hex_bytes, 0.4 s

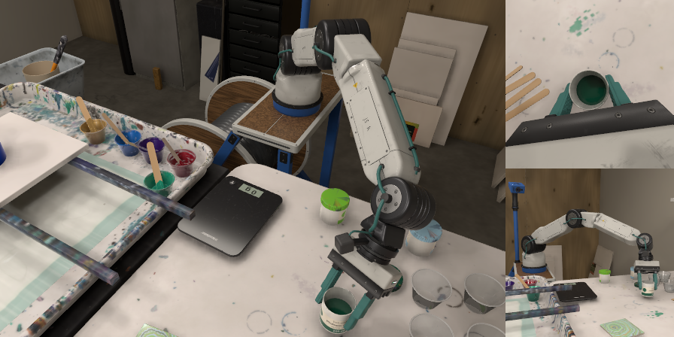R 153 661 411, -44 82 -36, -64 0 77, 57. Camera 715, 0 63 77, 100 -1 0

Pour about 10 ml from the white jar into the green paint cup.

A3499E52A72D7FE93598A
